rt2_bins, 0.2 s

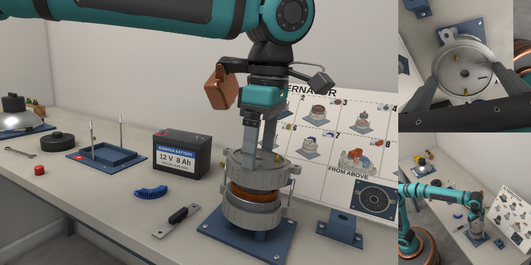R 597 -380 162, 1 0 -100, -98 -21 -1, 96. Base. Camera 214 -583 318, 71 65 -29, 69 -72 5

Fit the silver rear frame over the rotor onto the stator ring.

0 129 128 121 128 128 128 55 128 128 128
